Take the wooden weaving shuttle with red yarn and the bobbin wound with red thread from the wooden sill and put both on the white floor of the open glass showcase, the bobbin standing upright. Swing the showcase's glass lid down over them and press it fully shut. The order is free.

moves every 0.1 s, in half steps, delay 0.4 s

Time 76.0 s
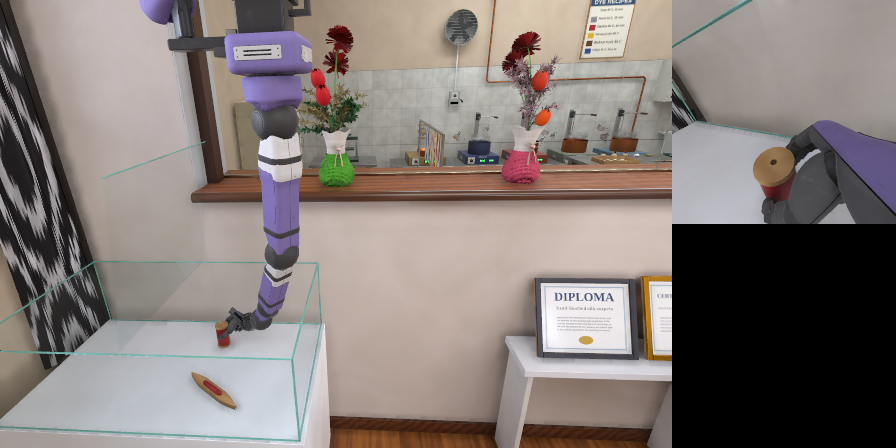C521 R385715537424564492490500600042t515516622i523572623m506573623r492529564l483531557e457612489

Rt500496500i500505500m500505500r500501500
Rt500489500i500514500m500514500r500500503l499501504
Rt500492500i500514500m500514500r499501509l500500508
Rl500500510
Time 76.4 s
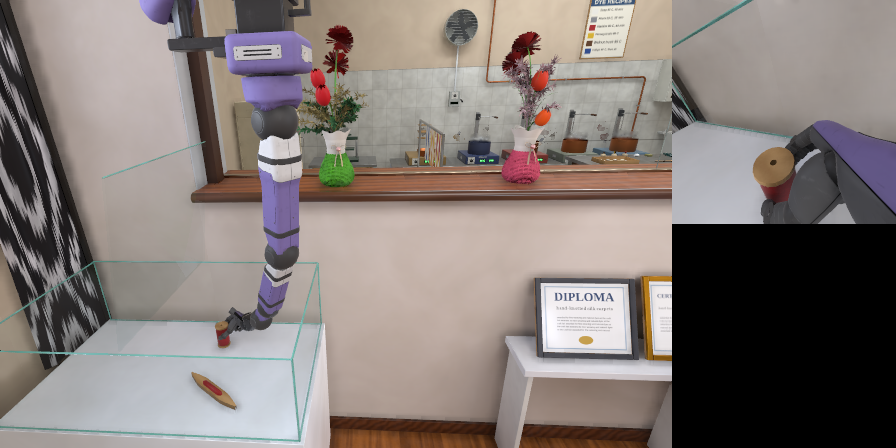C521 R385715537424564492490500600047t515513622i523575623m506575623r492529565l483531557e457612489

Rl500500506
Rr500502504l499501504
R500492500r500501503l500501502
R500478500r500501503l500501502
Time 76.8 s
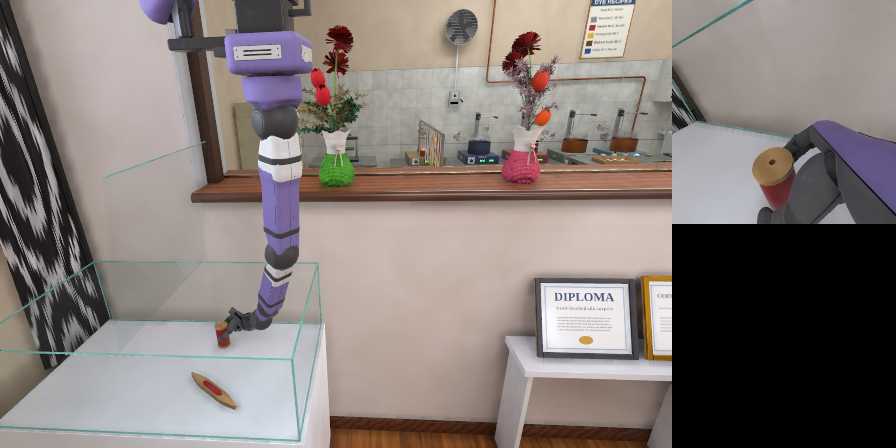C521 R385715537424564492490500600070t515504622i523588623m506589623r492529571l482531562e457612489

R500460498l500501503
R500442500i501501500l500500503
R502428500502500502500
R504418499504498501500
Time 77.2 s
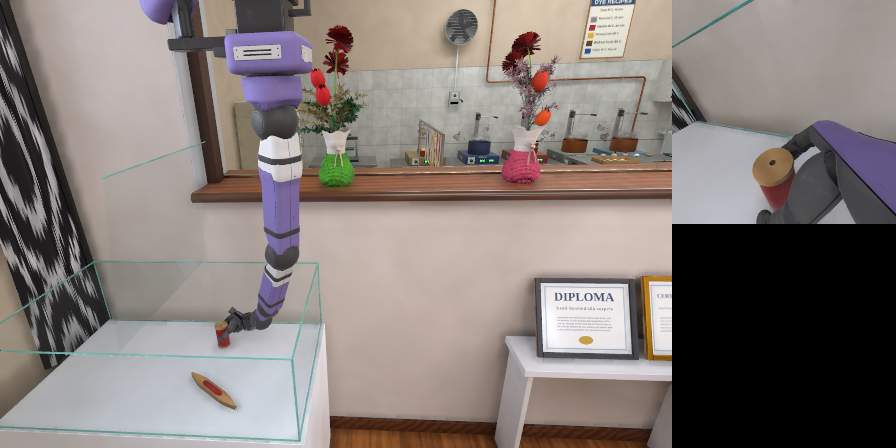C521 R385714537424564492490500600072t515504622i523590623m506591623r492531576l482532567e460612486

R506408501509494502500
R511402502513490504500
R516400501519488505500
R520398498523486506500
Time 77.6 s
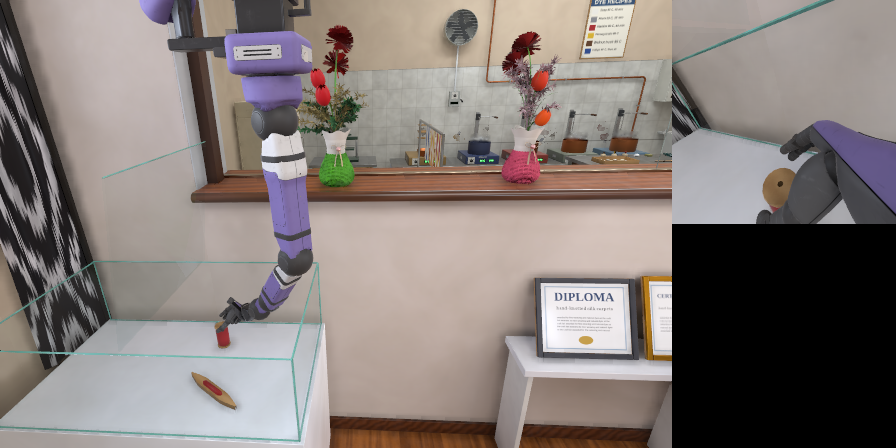C521 R386701537424564493490500600072t515504622i524591623m506591623r492531578l482532570e472610474

R524398498523488506500
R524400498523490504500
R524400498525492505500
R525400501528494507500
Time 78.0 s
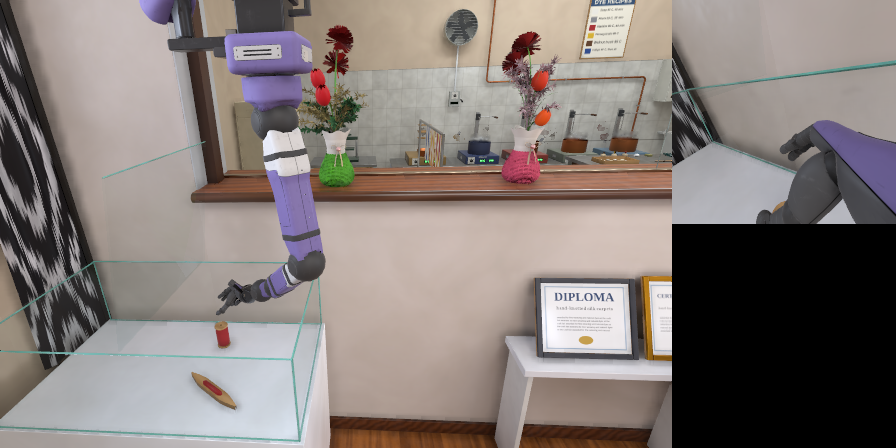C521 R389680537423564494483489598072t515503622i524591623m506591623r492531578l482532570e476607459

R525402505528498507500
R524404510526500509500
R524410510524500510500
R521420512524502510500
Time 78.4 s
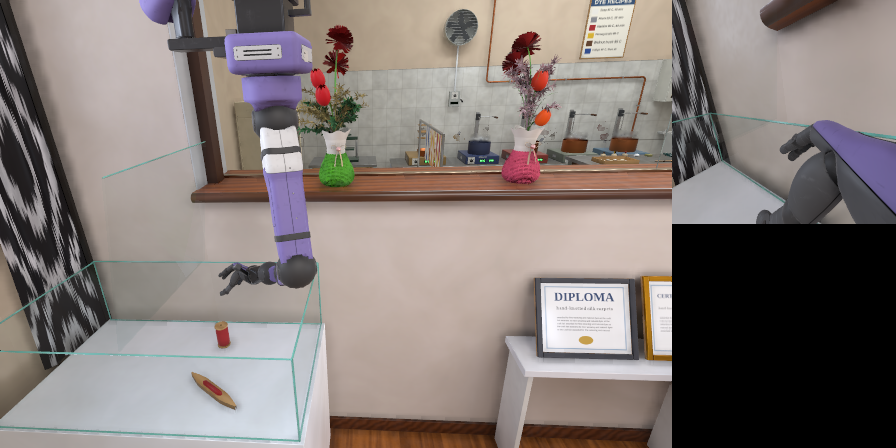C521 R394658537422562500477471593072t515503622i524591623m506591623r492531578l482532570e466602445

R516442509518502509500
R509464506509500506500
R505484505505500503500
R502496502
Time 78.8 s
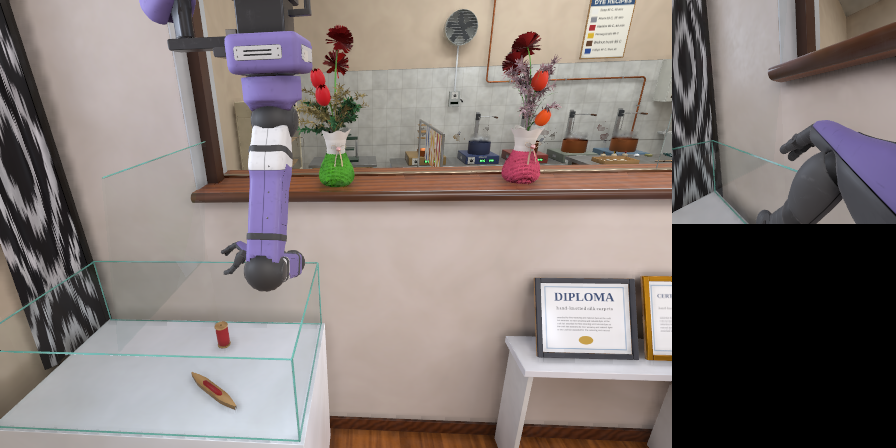C521 R399637539419557512479452585072t515503622i524591623m506591623r492531578l482532570e449600441

hold
hold
hold
Rt500499500i499502500m500501500r500500501
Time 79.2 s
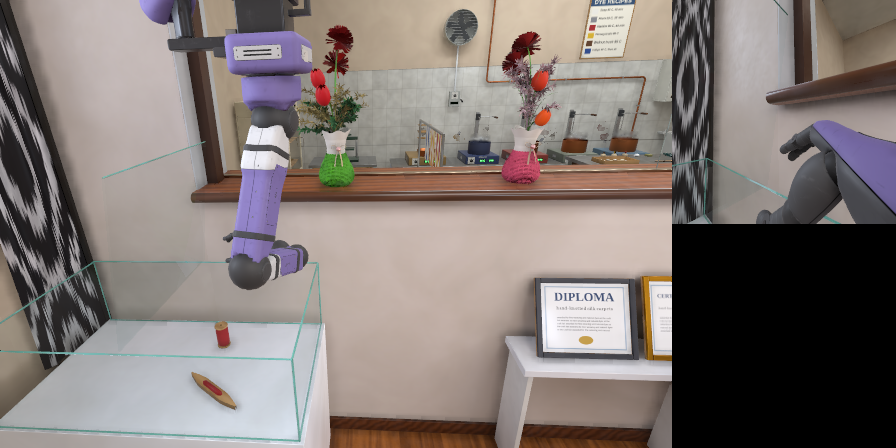C521 R401630540417553516481446582072t515503622i524591623m506591623r492531578l482532570e445600443

Rt500494500i498507498m499505500r499503515l500501507
Rt500490500i498510497m498510500r496527537l497512524
Rt500488500i498510497m498512500r495552541l491543534
Rm498509500r496564525l489560523
Rr500546507l493555504
Rr501527497
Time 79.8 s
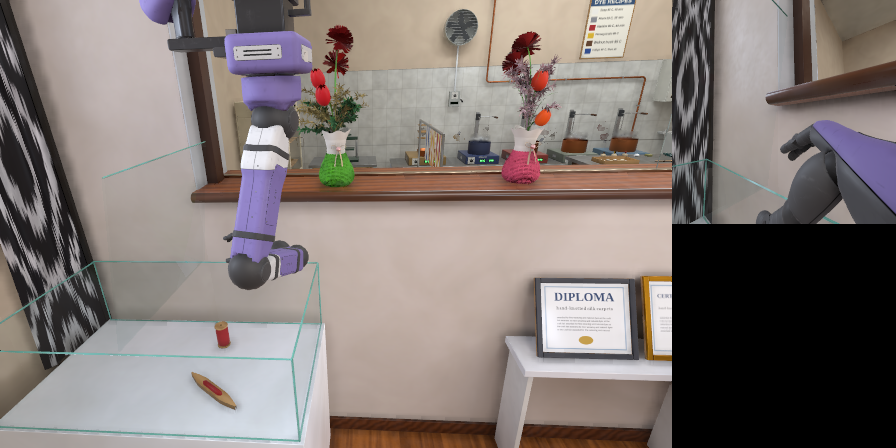C521 R401630540417553516481445582079t515500622i523595622m506594623r491532587l482532575e445600443

Rr501512497
Rl500505497
B495499500
B486499500
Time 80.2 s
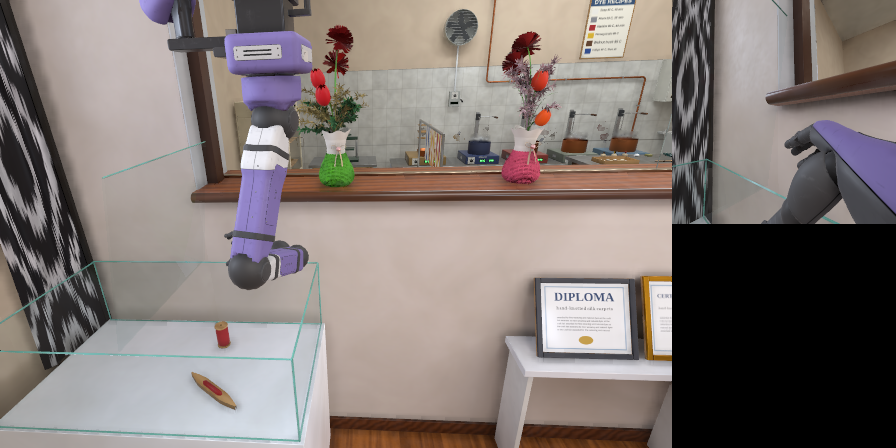C521 R401630540417553516481445582093t515490622i521603619m504604623r487597622l471594602e445600443

B477500500
B468499500
B460498499
B453499499
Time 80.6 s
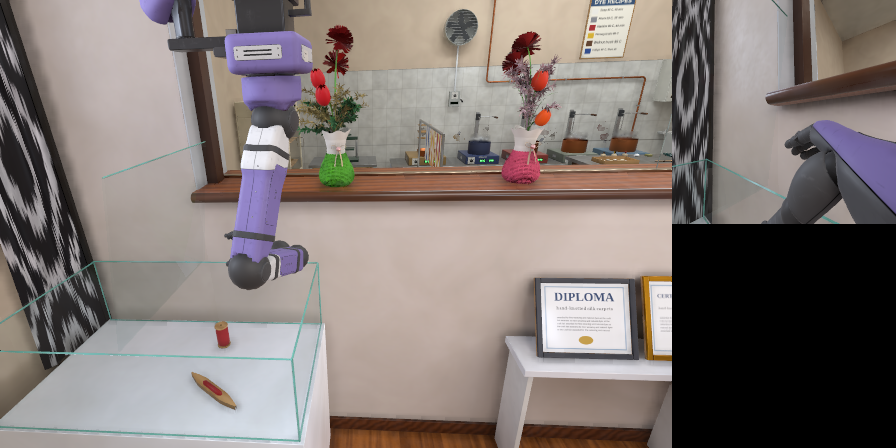C521 R402630540417553516481445582093t515490622i521603619m504604623r488606619l471602598e447600443

B447499500
B441498500
B437497499
B434498499
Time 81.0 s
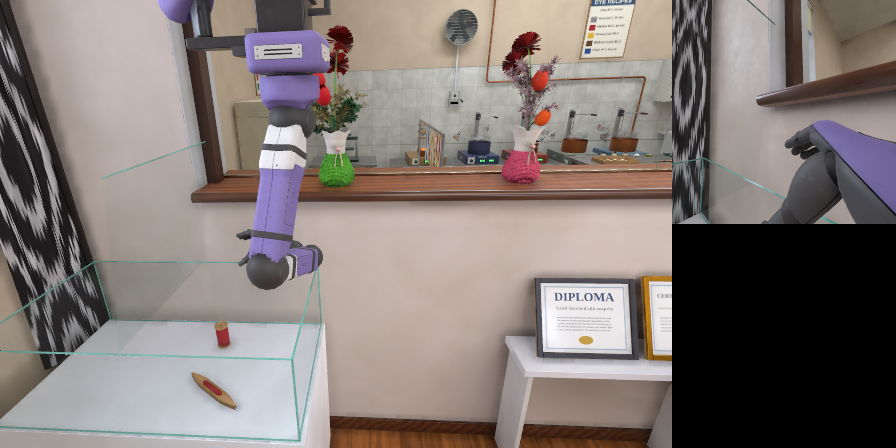C521 R417630539417553517481445582093t515490622i521603619m504604623r488606619l471602598e464600441

B431498499
B430497500
B431498500
B433498499
